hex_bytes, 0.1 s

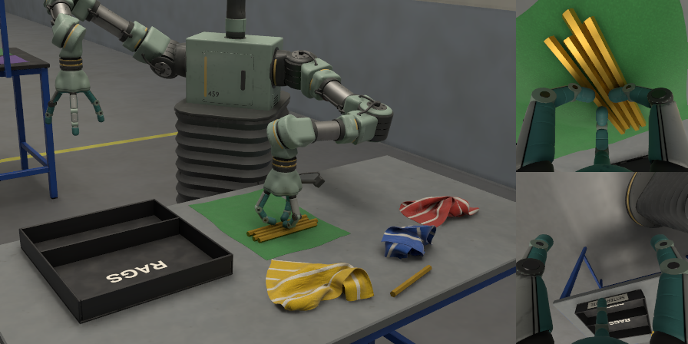R -490 465 1630, 0 100 0, 97 0 -24, 142, tips 0 -82 147, 71 41 147, -71 41 147. L 83 641 1389, 0 100 0, 59 0 -81, 23, tips 0 19 133, 17 -10 133, -17 -10 133. Base. Camera 655, 1 34 94, 100 -4 0

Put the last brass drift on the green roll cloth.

8008008008008008000008008008008008008008008008007FF7FA7E1800800800D7780080080080080080080E7FD7FE800800800
